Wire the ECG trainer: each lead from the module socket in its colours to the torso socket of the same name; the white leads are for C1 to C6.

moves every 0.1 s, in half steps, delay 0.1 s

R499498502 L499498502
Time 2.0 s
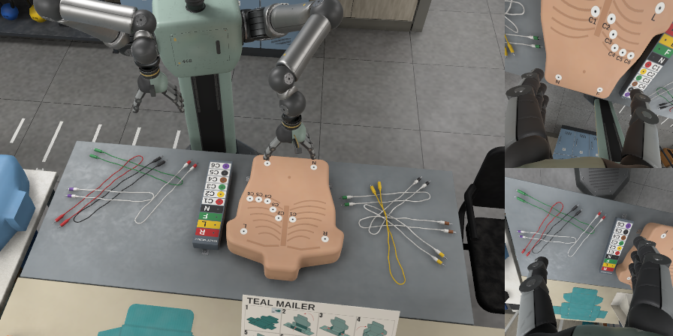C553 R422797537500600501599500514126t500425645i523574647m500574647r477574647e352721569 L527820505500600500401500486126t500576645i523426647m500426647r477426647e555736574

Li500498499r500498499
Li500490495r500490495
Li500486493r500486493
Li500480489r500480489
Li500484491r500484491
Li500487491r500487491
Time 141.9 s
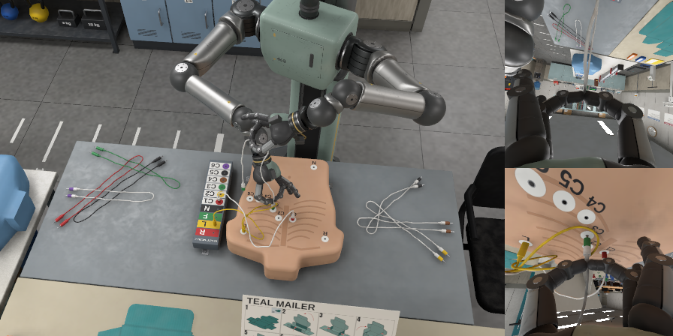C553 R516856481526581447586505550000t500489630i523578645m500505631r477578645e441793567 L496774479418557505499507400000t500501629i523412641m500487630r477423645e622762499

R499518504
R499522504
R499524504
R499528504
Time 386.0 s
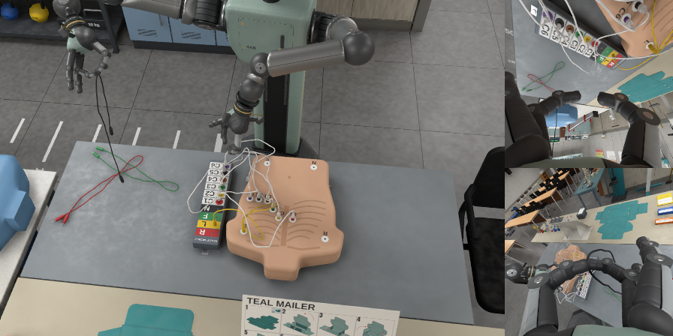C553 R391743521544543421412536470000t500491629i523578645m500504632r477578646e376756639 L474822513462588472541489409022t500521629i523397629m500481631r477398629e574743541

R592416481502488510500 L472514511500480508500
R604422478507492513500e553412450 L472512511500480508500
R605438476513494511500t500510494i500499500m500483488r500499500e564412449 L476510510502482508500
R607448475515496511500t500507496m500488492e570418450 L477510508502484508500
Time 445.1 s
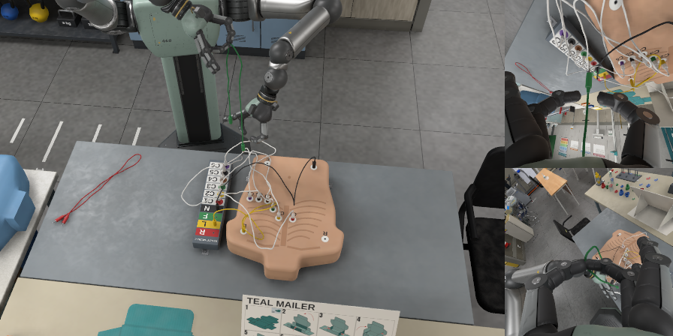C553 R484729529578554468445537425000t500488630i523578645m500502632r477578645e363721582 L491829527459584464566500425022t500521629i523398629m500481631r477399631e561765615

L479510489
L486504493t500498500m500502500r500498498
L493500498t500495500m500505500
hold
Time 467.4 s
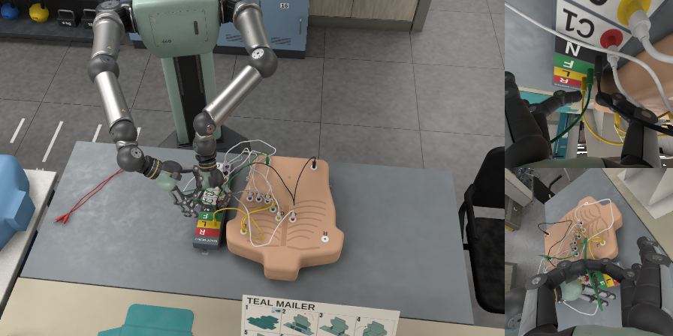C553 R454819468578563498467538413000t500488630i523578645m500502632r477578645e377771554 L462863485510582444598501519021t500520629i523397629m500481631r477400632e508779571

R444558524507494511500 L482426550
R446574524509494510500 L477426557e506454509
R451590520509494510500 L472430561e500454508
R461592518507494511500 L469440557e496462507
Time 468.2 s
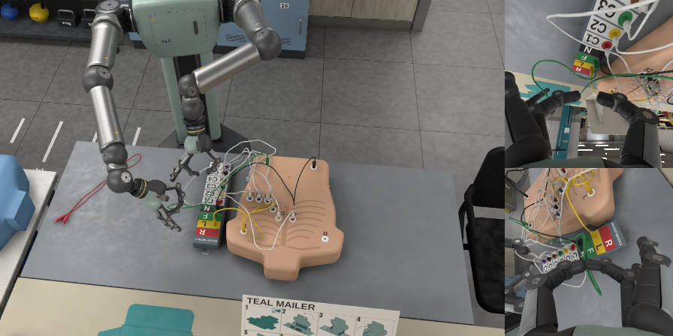C553 R440851473569572510469542415000t500488630i523578645m500502632r477578645e374785552 L455844501510582444598501520022t500520629i523397629m500481631r477397629e510766574

R498516507t500498504i500506497m500500502r500506497
R498500507t500476514i500516490m500529514r500514492
R495490505t500455515i500518489m500550514r500519489
R493486506t500458511i500515490m500555511r500514491 L501498504
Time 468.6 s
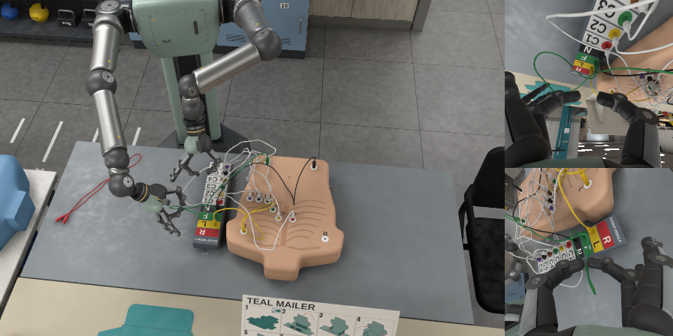C553 R439852473569572509468541415051t500464644i523593637m500532646r477592637e374786552 L455844501510582444598501520022t500520629i523397629m500481631r477397629e510766574

R491482504t500467504i500513490r500513490
R491480504r500508493
R491478504m500506499
R489478505
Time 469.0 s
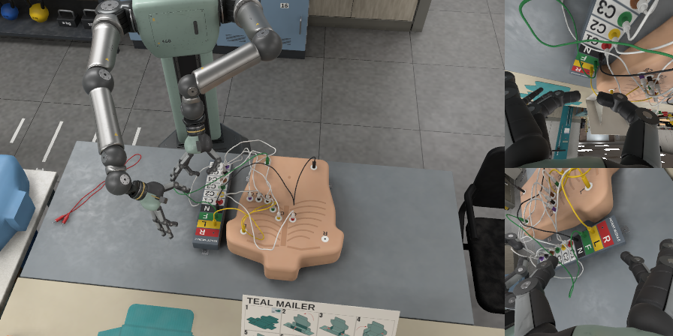C553 R437848473569572509468541415101t500440646i523602630m500559647r477601630e372783552 L455844501510583444598501520022t500520629i523397629m500481631r477397629e510766574

R491480504
R493482504
R495490505
hold
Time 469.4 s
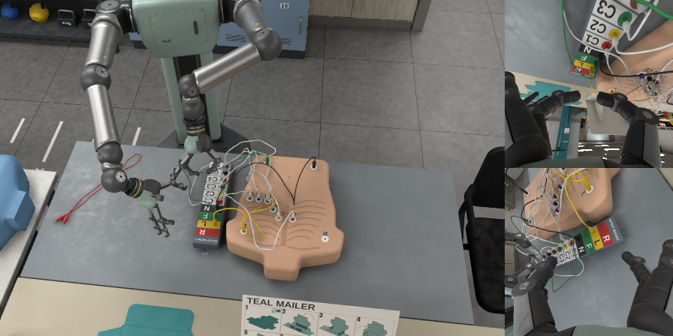C553 R436845473569572509468541415102t500440645i523602629m500559647r477602629e371781552 L455844501510583444598501520022t500520629i523397629m500481631r477397629e510766574

hold
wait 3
R502498508
R502498510
hold
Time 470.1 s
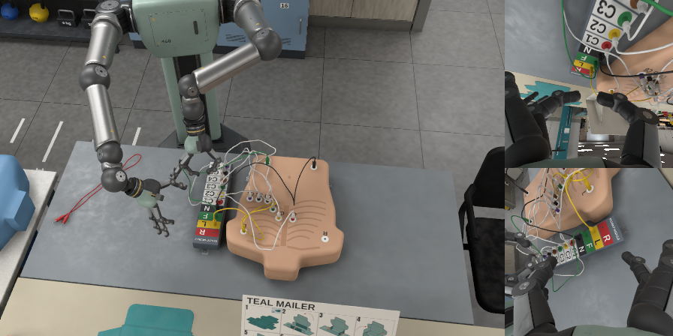C553 R436845474569572509468541415102t500440645i523602629m500559647r477602629e370780552 L455844501510583444598501520022t500520629i523397629m500481631r477397629e510766574

hold
hold
R486478503504508501500t500504500m500498500
R471458507510518500500t500507500m500494500
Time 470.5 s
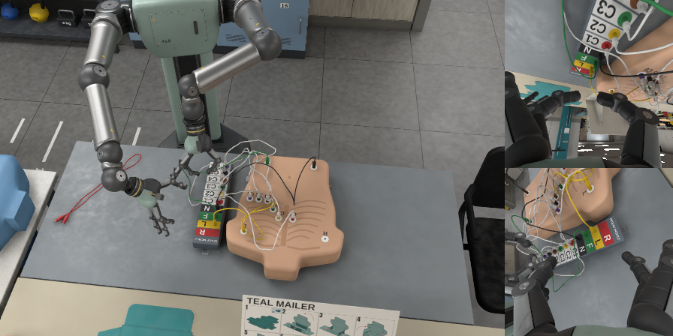C553 R435844473569572509466543416101t500440645i523602629m500559647r477602629e368778553 L455844501510583445598501520022t500520629i523397629m500481631r477397629e510766574

R453448520515528501500t500510500m500491500
R437454536521538501500t500510500m500489500
R426466558526544504500m500488499
R420482576531548507500t500505500m500488494e381470544
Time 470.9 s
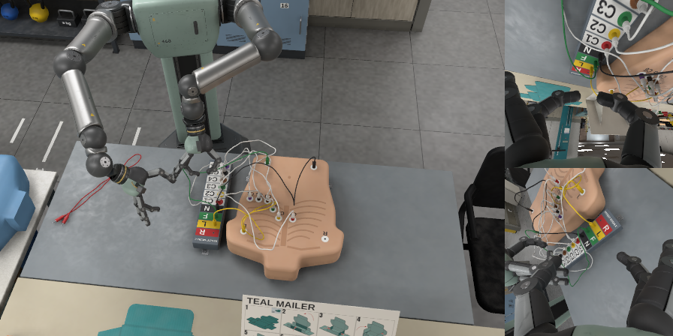C553 R420834482568573499441554440078t500450645i523602629m500546646r477602629e346765558 L455844501510583444598501520022t500520629i523397629m500481631r477397629e510766574

R419500588532546513500t500505500m500488490
R422514594531540515500t500506496m500489486
R426524599528536520500t500508494m500490489
R430532600526532522500t500508491m500490493
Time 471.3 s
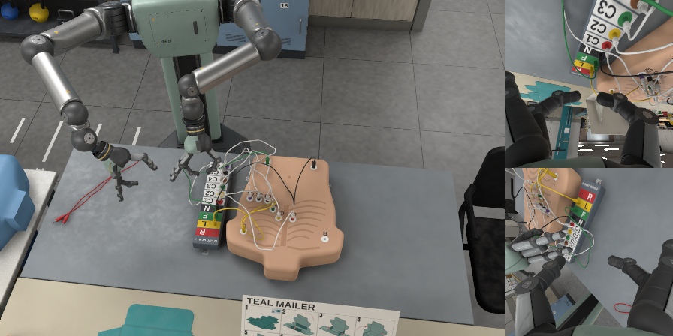C553 R402837502558581496421555473056t500457642i523602629m500531632r477602629e322762571 L455844501510583444598501520022t500520629i523397629m500481631r477397629e510766574

R435538596523528525500t500509488m500490497
R438544598521524528500t500510488m500490499
R442546597518520531500t500509492m500495500e471506524
R440550599515518535500t500507496m500495500e478510518
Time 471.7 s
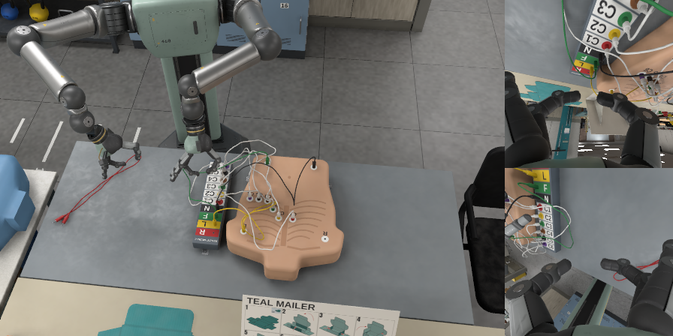C553 R389846520542591498409542494036t500468630i523602629m500522631r477602629e312762580 L455844501510583444598501520022t500520629i523397629m500481631r477397629e510766574

R444552596512514538500t500506499m500495500
R449554593506512540500t500505500
R455554585502510541500t500506501
R465548573499508539500t500506501
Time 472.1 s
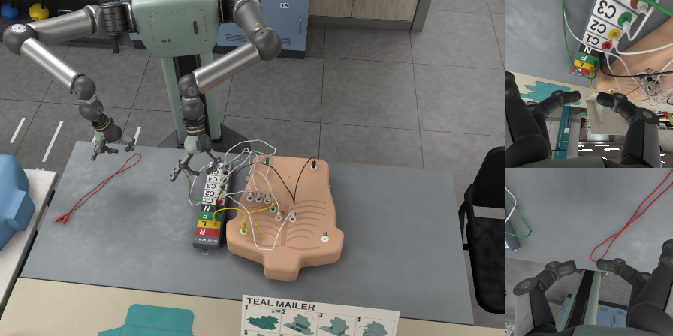C553 R375860542511599499401511506025t500475629i523602629m500517631r477602629e309763582 L455844501510583444598501520022t500520629i523397629m500481631r477397629e510766574

R475542556498506533500
R483534541497504528500t500504500
R493516522498502517500t500500499
R500504508t500503498i500498502m500494498r500498502
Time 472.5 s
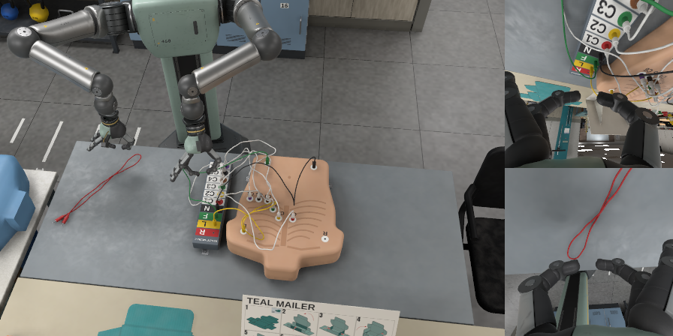C553 R372866548494600497401494509021t500478629i523602629m500517631r477602629e315762577 L455844501510583445598501520022t500520629i523397629m500481631r477397629e510766574

Rt500501500i500501500m500501500r500501500
Rt500502499i500500501m500498499
Rt500502501m500503501
Rt500502500
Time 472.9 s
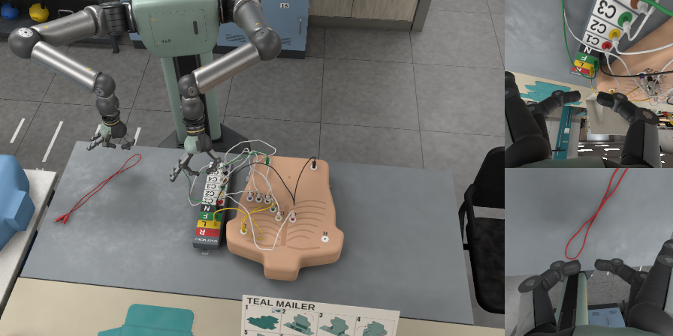C553 R371866549494600497401494509018t500480629i523602630m500516630r477602630e315762576 L455844501510583444598501520022t500520629i523397629m500481631r477397629e510766574

Ri500501499
R504496499i500501499e505494497
Re507494496
Rr500502498
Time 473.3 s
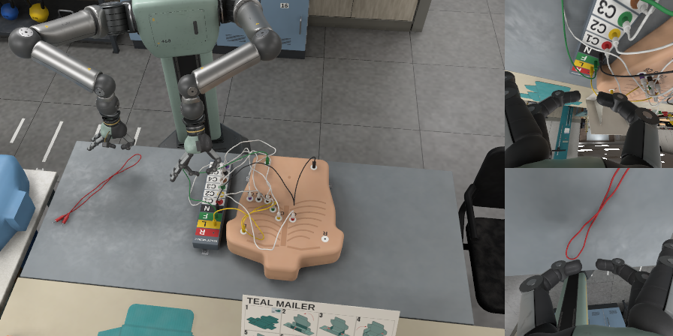C553 R372866548494600497401494509018t500481629i523603629m500517631r477601630e316761576 L455844501510583444598501520022t500520629i523397629m500481631r477397629e510766574

hold
hold
R502522501498512500500
R502544501498524499500
R502558501500536498500
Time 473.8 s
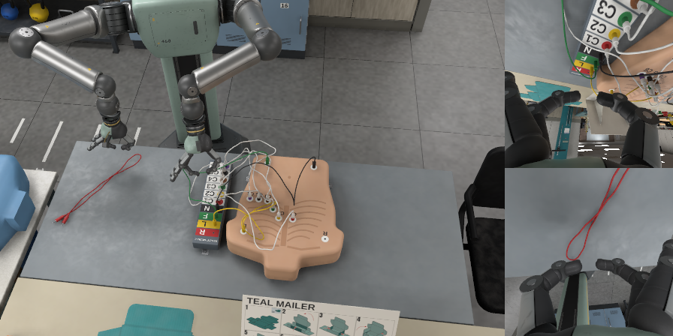C553 R372871548494600497402495518018t500481629i523603629m500517631r477601631e316764575 L455844501510582444598501520022t500520629i523397629m500481631r477397629e510766574

R500562500498542500500e507552478
R502568500498534500500e503558481
R500568502498522499500e503558487
R501554504498512500500e503552489
